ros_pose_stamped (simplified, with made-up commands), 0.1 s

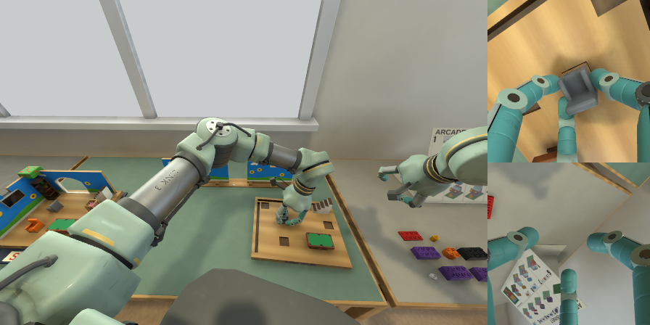R 580 -281 229, 59 -4 -80, 78 28 56, 49, tips 0 -41 146, 25 15 147, -24 14 147. L 493 -1 49, -10 20 -97, 97 23 -5, 27, tips 0 32 147, 14 -10 151, -12 -10 150. Base. Camera 108 24 590, 74 24 -63, 31 -95 0
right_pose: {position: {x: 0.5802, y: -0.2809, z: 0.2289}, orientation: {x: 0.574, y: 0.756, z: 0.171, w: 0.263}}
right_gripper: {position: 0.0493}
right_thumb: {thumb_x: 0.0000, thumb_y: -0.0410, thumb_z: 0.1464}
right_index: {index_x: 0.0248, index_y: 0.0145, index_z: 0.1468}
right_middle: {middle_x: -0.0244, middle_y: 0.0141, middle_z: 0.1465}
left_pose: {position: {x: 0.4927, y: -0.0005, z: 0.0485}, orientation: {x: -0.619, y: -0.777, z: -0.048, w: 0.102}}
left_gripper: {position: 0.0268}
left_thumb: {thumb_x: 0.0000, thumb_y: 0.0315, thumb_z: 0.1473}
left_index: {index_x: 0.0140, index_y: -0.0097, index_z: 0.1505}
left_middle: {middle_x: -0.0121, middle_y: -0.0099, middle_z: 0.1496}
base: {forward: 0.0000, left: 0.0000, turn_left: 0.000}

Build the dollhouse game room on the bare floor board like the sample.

right_pose: {position: {x: 0.5803, y: -0.2808, z: 0.2288}, orientation: {x: 0.574, y: 0.756, z: 0.170, w: 0.263}}
right_gripper: {position: 0.0490}
right_thumb: {thumb_x: 0.0000, thumb_y: -0.0409, thumb_z: 0.1464}
right_index: {index_x: 0.0244, index_y: 0.0144, index_z: 0.1469}
right_middle: {middle_x: -0.0245, middle_y: 0.0141, middle_z: 0.1465}
left_pose: {position: {x: 0.4924, y: -0.0004, z: 0.0416}, orientation: {x: -0.620, y: -0.777, z: -0.047, w: 0.103}}
left_gripper: {position: 0.0122}
left_thumb: {thumb_x: 0.0000, thumb_y: 0.0224, thumb_z: 0.1446}
left_index: {index_x: 0.0116, index_y: -0.0050, index_z: 0.1487}
left_middle: {middle_x: -0.0102, middle_y: -0.0040, middle_z: 0.1480}
base: {forward: 0.0001, left: 0.0001, turn_left: 0.000}
